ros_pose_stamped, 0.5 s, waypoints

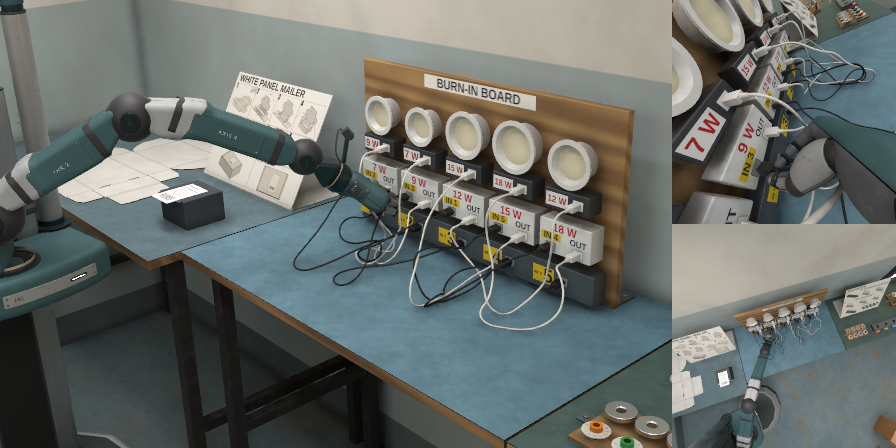R 527 680 108, -8 89 -45, 90 -13 -42, 1, tips 15 32 125, 17 52 123, 7 44 74. Base. Camera 1732 -697 802, -66 65 -38, 72 70 -5
pose: {position: {x: 0.5274, y: 0.6796, z: 0.1085}, orientation: {x: -0.709, y: -0.469, z: -0.249, w: 0.464}}
gripper: {position: 0.0014}
thumb: {thumb_x: 0.0149, thumb_y: 0.0317, thumb_z: 0.1246}
index: {index_x: 0.0169, index_y: 0.0525, index_z: 0.1232}
middle: {middle_x: 0.0065, middle_y: 0.0438, middle_z: 0.0739}
base: {forward: 0.0000, left: 0.0000, turn_left: 0.000}

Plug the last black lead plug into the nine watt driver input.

pose: {position: {x: 0.5267, y: 0.6750, z: 0.1058}, orientation: {x: -0.695, y: -0.472, z: -0.270, w: 0.470}}
gripper: {position: 0.0052}
thumb: {thumb_x: 0.0157, thumb_y: 0.0305, thumb_z: 0.1245}
index: {index_x: 0.0160, index_y: 0.0586, index_z: 0.1243}
middle: {middle_x: 0.0065, middle_y: 0.0438, middle_z: 0.0741}
